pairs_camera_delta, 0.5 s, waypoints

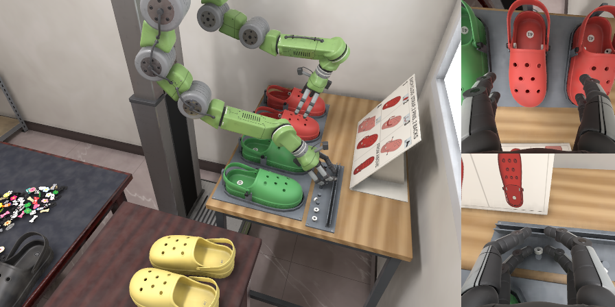R 354 81 1213, 73 60 34, -20 66 -73, 19, tips 18 -18 146, 18 17 146, -18 18 146, -18 -17 146. L 300 -206 1374, -28 62 73, 32 -66 68, 126, tips 19 75 146, 18 -76 146, -18 -76 145, -18 76 145. Base. Camera 898, -3 -75 -66

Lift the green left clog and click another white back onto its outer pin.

R: position x=-1 y=+0 z=+0 grip=+1 thumb thumb_x=+0 thumb_y=+0 thumb_z=+0 index index_x=+0 index_y=+0 index_z=+0 middle middle_x=+0 middle_y=+0 middle_z=+0 ring ring_x=+0 ring_y=+0 ring_z=+0 | L: position x=+0 y=+0 z=+0 thumb thumb_x=+0 thumb_y=+1 thumb_z=-1 index index_x=+0 index_y=+0 index_z=-1 middle middle_x=+0 middle_y=+0 middle_z=+0 ring ring_x=+0 ring_y=+0 ring_z=+0 | base forward=+0 left=+0 turn_left=+0.0
